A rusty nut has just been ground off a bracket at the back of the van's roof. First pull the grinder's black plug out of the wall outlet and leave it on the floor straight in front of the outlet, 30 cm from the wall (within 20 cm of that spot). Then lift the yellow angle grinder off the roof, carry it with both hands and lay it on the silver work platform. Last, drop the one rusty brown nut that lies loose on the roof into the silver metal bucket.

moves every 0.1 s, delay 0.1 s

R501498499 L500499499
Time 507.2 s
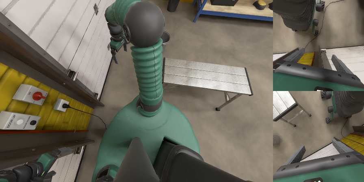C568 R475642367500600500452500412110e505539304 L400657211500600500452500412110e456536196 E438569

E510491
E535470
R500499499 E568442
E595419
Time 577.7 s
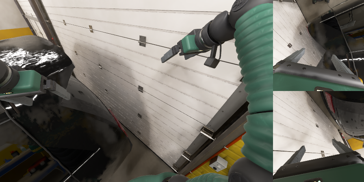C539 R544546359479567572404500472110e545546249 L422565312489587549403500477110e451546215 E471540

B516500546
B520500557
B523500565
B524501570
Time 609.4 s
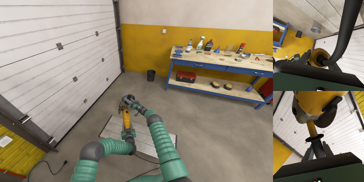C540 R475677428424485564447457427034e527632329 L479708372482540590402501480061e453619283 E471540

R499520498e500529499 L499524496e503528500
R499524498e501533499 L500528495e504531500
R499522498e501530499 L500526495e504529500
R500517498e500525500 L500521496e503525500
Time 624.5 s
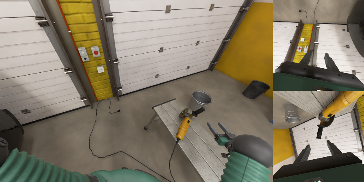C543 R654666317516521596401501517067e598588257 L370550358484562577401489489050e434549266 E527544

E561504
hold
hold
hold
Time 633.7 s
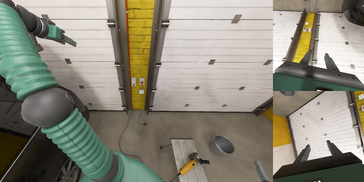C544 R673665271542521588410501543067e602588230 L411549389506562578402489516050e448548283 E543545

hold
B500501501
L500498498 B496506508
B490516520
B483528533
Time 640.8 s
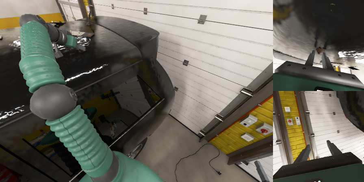C544 R673665271542521588410501543067e602588229 L416563405508561579402488519028e447550288 E543545

hold
L500498498500500500497
hold
L499499498500500500497
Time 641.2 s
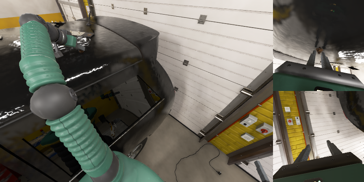C544 R673665271542521588410501543067e602588229 L416563405508561579402488519022e447550288 E543545

hold
L499499498500500500497
L500498498
L500498498500500500497
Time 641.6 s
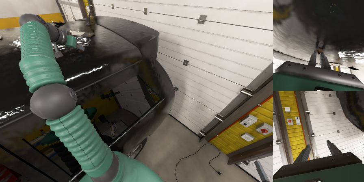C544 R673665271542521588410501543067e603588229 L416563405508561579402488519016e447550288 E543545

hold
hold
L500498498501500500496
L499498498501500500508
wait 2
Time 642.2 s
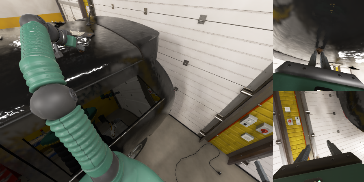C544 R673665271542521588410501543067e602588229 L416563405508561579402488519016e447550288 E543545

hold
hold
L500491491
L499483484
L498475478
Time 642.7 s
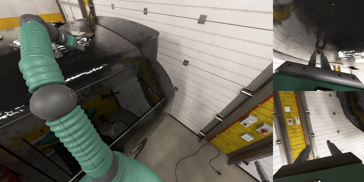C544 R673665271542521588410501543067e603588229 L416561403508561579402488519016e448550286 E543545

L498472475
L498473476
L499477481
L499486489
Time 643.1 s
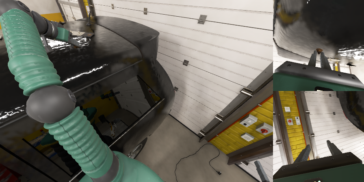C544 R673665271542521588410501543067e602588230 L415551394508561579402488518016e448549285 E543545

hold
L499499499
hold
hold
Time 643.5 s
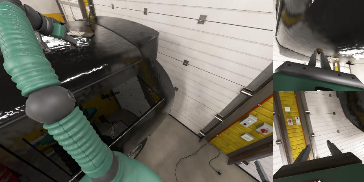C544 R673665271542521588410501543067e602588229 L415549393508561579402488519016e447549285 E543545

B499498499
B494493498
B488486495
B481478492
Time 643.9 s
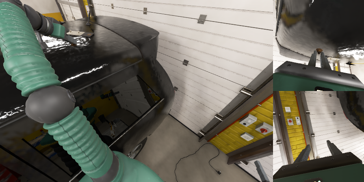C544 R673665270542521588410501543067e603588225 L415549392508561579402489519016e448549281 E543545

B475471490
B470465488
B465460486
B461456484
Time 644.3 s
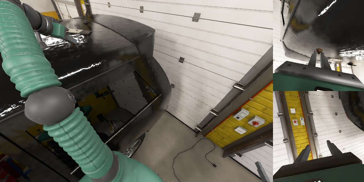C544 R675665269542521588410501543067e605588222 L416549391508561579402488519016e451548278 E543545

B459453483
B457451482
B455450482
B455450482
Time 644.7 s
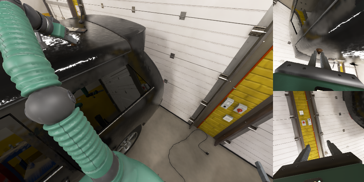C544 R674665270542521588410500543067e603588229 L415548392508561579402488519016e448549284 E543545

B457451482
B459453483
B461456484
B465460485
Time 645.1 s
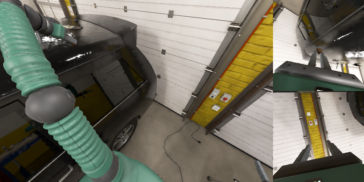C544 R673665271542521588410501543067e602588230 L415548393508561579402488519016e447549286 E543545

B470466487
B476472490
B482479493
B488486495
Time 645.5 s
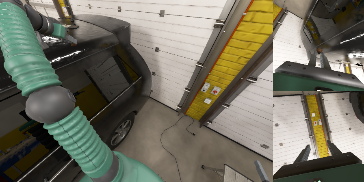C544 R673666272542520588410500543067e601588233 L415548393507560579402488518016e446550289 E543545

B494493497
B497495499
B495491498
B491482495
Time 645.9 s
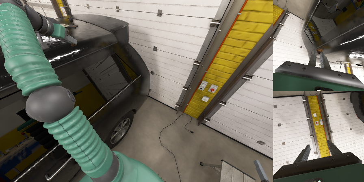C544 R673665272542521588410500543067e601588232 L414548394508561579402488519016e446550288 E543545

B486472493
B482464492
B478457490
B475452488
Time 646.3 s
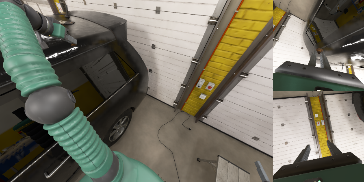C545 R675665268542521588410501543067e608588221 L416550391508561579402489519016e453548277 E543545

B472448486
B470445485
B469443485
B468442485
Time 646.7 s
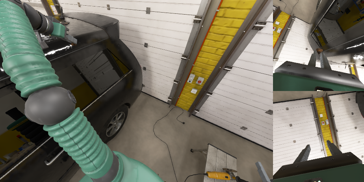C544 R674666270542521588410500543067e603589229 L416548392507561579403488519016e448549284 E543545

B468442485
B469443485
L499498497 B471445486
B473449487
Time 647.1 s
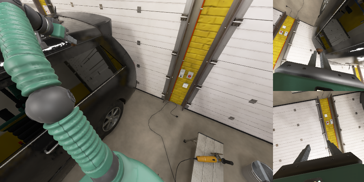C544 R673665271542521588410501543067e603588230 L415549393508561579402488519016e447549285 E543545

B476454488
B480461490
B484469492
B488477494
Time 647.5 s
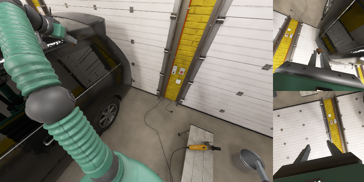C544 R673666272542521588410500543067e601588232 L415548393507560579402488518016e446549288 E543545

B492485496
hold
B499495499
B500489498
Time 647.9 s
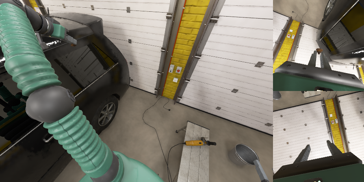C544 R672666273542520588410500543067e600588233 L414548394508561579402488518016e444550290 E543545

B501479497
B501469496
B500460495
B500453493
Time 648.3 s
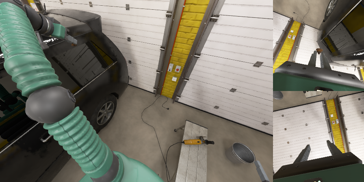C545 R675664269543521588410502543067e610588222 L416551392509561578402489519016e455548278 E543545

B501448492
B501443491
B500439490
B500435490
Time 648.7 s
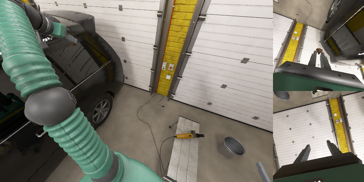C544 R674666270542521588410500543067e606589226 L416548391508561579402488519016e452549282 E543545

B500433490
B500432489
B500433489
B501434490
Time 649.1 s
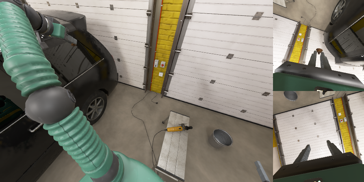C544 R674665270542521588410501543067e603588228 L415549392508561579402488519016e448549284 E543545

B501436490
B500440490
B500446491
B500452493
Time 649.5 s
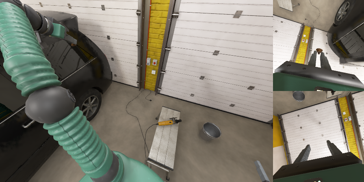C544 R673666271542521588410500543067e601588230 L414548393508561579402488519016e446549286 E543545

B500459494
B500468495
B501476496
B501485497
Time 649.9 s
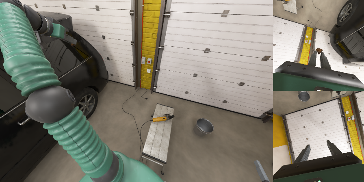C544 R672666272542521588410500543067e600588232 L414548393507560579402488518016e444550288 E543545

B500493499
B502495500
B506489499
B511481498
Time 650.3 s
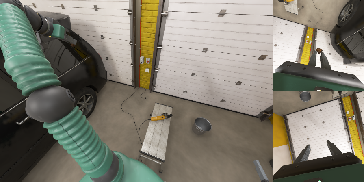C544 R672665272542521588410500543067e601587231 L414549394508561579402488519016e445550288 E543545

B515472498
B519464498
B523457497
B527452496
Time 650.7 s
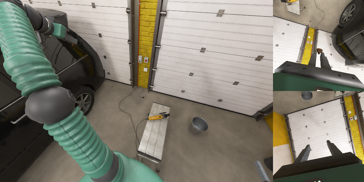C544 R676664269543521588410502543067e608588226 L416550392509561579402489519016e453549281 E543545

B529448496
B531445496
B532443496
B533442495
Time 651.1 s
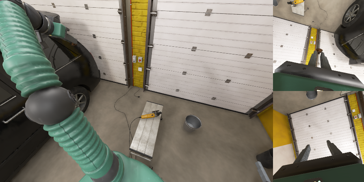C544 R674666270542521588410500543067e603589229 L416548392508561579403488519016e449549284 E543545

B533441495
B532442495
B530445496
B528448496
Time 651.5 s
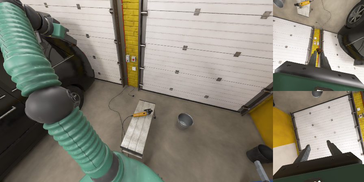C544 R673665271542521588410501543067e603588229 L415549393508561579402488519016e448549285 E543545

B526453496
B523459497
B519466498
B515474498
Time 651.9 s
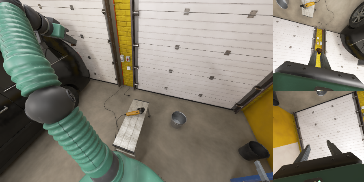C544 R672666271542521588410500543067e602588230 L414548393507561579403488518016e446549286 E543545

B510482498
B505490499
B503496500
B508499500
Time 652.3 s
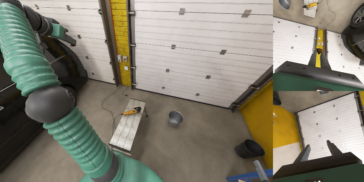C544 R671666272542521588410500543067e599587231 L413548393507561579402488518016e443550288 E543545

B517498500
B526497500
B535495500
B543493501
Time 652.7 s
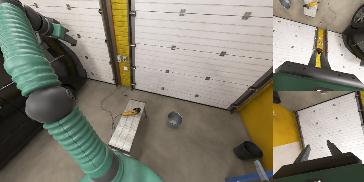C544 R675664272542520588410501543067e606588231 L415549393508561579402489519016e451550287 E543545

B550492501
B556492501
B561492500
B564492500
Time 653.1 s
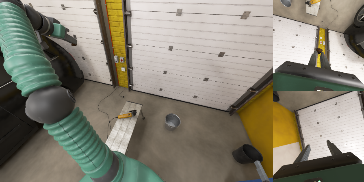C544 R674665271542521588410501543067e603588230 L415549393508561579402488519016e448549285 E543545

B566492501
B567491501
B567491501
B565491501
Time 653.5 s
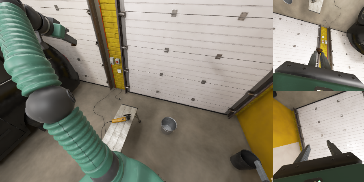C544 R673665271542521588410501543067e603588230 L415549393508561579402488519016e448549285 E543545

B562492500
B558492500
B552493501
B545493501
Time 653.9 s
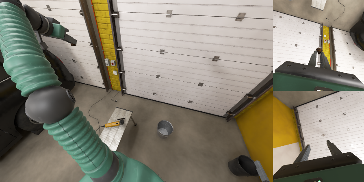C544 R673666271542521588410501543067e601588229 L414549393508561579402488519016e446549285 E543545

B538495500
B530496500
B520497500
B511498500
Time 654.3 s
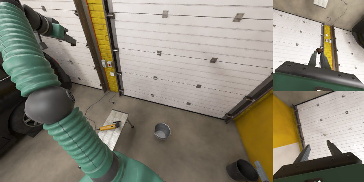C544 R672666270542521588410500543067e601588229 L414549392507561579402488519016e446549285 E543545

B505500500
B507502498
B516504496
B526506494
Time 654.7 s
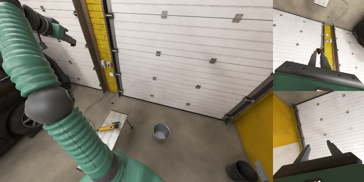C544 R673665271542520588410501543067e604588232 L414548393508560579402488519016e449549288 E543545

B534508492
B542510491
B550512489
B556513487
